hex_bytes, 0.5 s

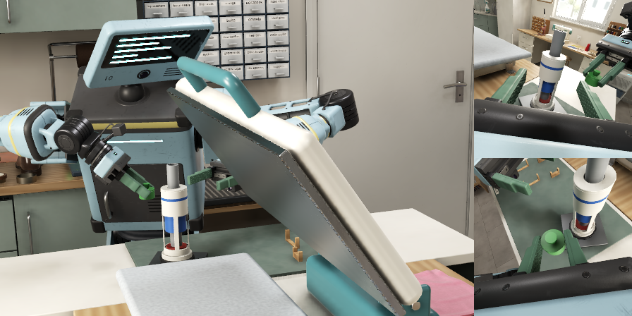R -224 456 1730, 76 64 -5, -7 0 -100, 35. L -83 440 1728, -66 6 -75, -75 0 66, 82. Camera 622, -1 22 98, 100 3 0

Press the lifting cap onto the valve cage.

C3BAAB60463A815974FF480780B7EF80080080041C
